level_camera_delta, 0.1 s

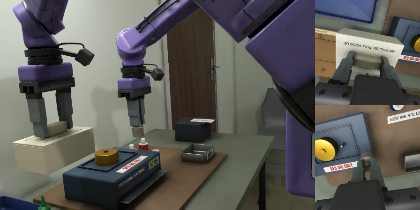R -70 186 850, 0 100 0, 50 0 87, 14. L -214 131 596, 0 100 0, 47 0 88, 55. Base. Camera 1154, -1 17 99, 100 7 0

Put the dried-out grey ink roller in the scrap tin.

R565502537500500499486 L500500500500500500490 B500500500
